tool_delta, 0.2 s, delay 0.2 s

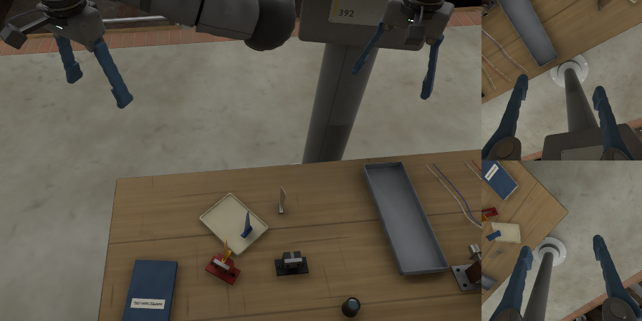R -274 471 538, 0 100 0, -85 0 53, 116. L 293 489 576, 0 100 0, -85 0 52, 124. Camera 770, -1 79 61, 100 1 0

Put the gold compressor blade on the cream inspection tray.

R558426531500513499474 L500500500
